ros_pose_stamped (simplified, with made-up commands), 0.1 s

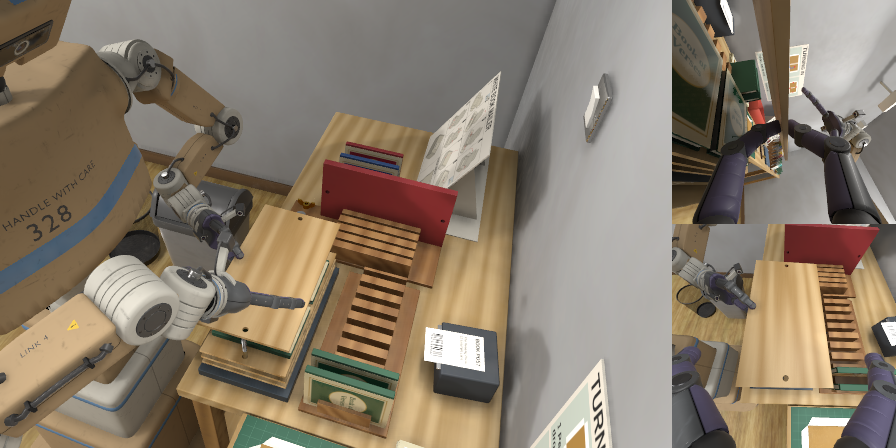R 408 -12 255, -3 71 -71, 100 4 0, 126, tips 0 -96 130, 0 96 132. L 330 111 169, 83 -54 15, -18 -1 98, 0, tips 0 7 144, 0 -9 145. Base. Camera 680 -473 914, -19 69 -69, 94 32 6
right_pose: {position: {x: 0.4075, y: -0.0122, z: 0.2547}, orientation: {x: -0.642, y: -0.664, z: -0.266, w: 0.276}}
right_gripper: {position: 0.1261}
right_thumb: {thumb_x: 0.0000, thumb_y: -0.0965, thumb_z: 0.1305}
right_index: {index_x: 0.0000, index_y: 0.0965, index_z: 0.1323}
left_pose: {position: {x: 0.3296, y: 0.1113, z: 0.1685}, orientation: {x: 0.591, y: 0.278, z: 0.396, w: 0.645}}
left_gripper: {position: 0.0000}
left_thumb: {thumb_x: 0.0000, thumb_y: 0.0074, thumb_z: 0.1445}
left_index: {index_x: 0.0000, index_y: -0.0086, index_z: 0.1453}
base: {forward: 0.0000, left: 0.0000, turn_left: 0.000}

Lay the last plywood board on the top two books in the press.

right_pose: {position: {x: 0.4074, y: -0.0122, z: 0.2546}, orientation: {x: -0.642, y: -0.665, z: -0.265, w: 0.276}}
right_thumb: {thumb_x: 0.0000, thumb_y: -0.0966, thumb_z: 0.1304}
right_index: {index_x: 0.0000, index_y: 0.0964, index_z: 0.1323}
left_pose: {position: {x: 0.3252, y: 0.1105, z: 0.1654}, orientation: {x: 0.585, y: 0.268, z: 0.405, w: 0.649}}
left_thumb: {thumb_x: 0.0000, thumb_y: -0.0180, thumb_z: 0.1283}
left_index: {index_x: 0.0000, index_y: 0.0298, index_z: 0.1181}
